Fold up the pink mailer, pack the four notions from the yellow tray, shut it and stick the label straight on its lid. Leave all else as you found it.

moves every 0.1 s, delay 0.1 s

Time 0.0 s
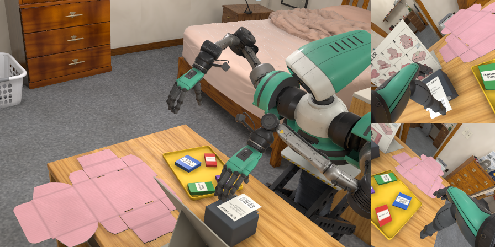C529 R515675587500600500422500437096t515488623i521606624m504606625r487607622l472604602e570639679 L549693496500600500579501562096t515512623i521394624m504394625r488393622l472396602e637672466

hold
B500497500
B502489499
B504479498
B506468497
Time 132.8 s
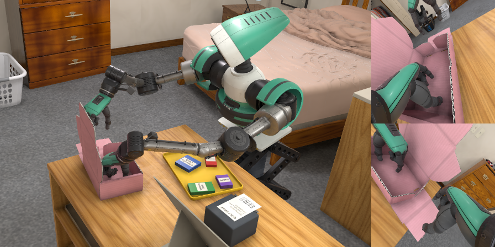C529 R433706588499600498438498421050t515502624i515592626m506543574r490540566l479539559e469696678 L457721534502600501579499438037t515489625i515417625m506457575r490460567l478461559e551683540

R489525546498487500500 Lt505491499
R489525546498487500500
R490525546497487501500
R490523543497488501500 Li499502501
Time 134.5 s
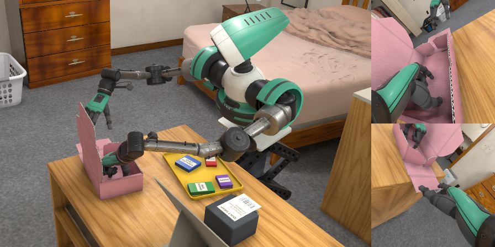C529 R428720617497600492463491407036t574583587i524637604m504632619r484612619l466580605e478699712 L457721535501600501579500439036t514490624i515420625m506456570r490460562l479461555e551684540

Rt488511493i502502498m500507495l498520489 Lm500500497r500500497l500500498
Rt496497506i502494506m500476515r501496503l501505496
Rt494488514i502481516m500420512r503446516l503479512 Lm500500497r500499497l500499498
Rt486482517i502475518m501398472r506405490l512437507
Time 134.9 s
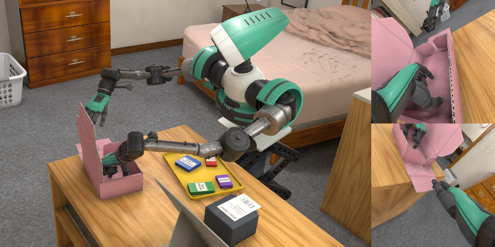C529 R428720617497600492463491407019t557600579i528638603m504631619r483633609l460617591e478699712 L457721535501600501579500439036t514490624i515420625m506456566r490460559l479460553e551684540

Rt479481513m501426444r506414450l517422474 Lm500500497l500499499
Rt482490505m501473451r503456443l513447452 Lm500499498r500499499l500499499
Rt490496500i500494504r501492468l507484461
Rt497497500i500494503m500500493l503500487
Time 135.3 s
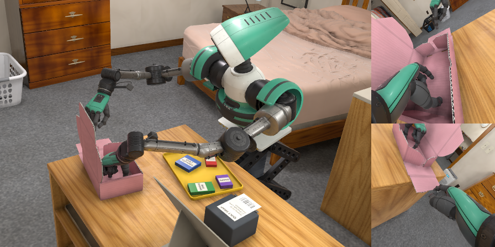C529 R428720617497600492463491407000t534582594i529615618m505539571r490536566l477536563e478699712 L457721535501600501579500439037t514490624i515420625m506456563r490459557l478459552e551684540

Rt500496502m500501495r500501495l501501495 Lr499499499l500499499
R497506499498500498500t500497502m500501496r500502495 Lt501491500i501505500
R497514499494500496500r500502497l500500498 Lt501493500i501503500m500500501r500499501l501500501
R497520500491500495500r500501499l500500499 Lt501495500i501501500m500500503r500500502l501501502
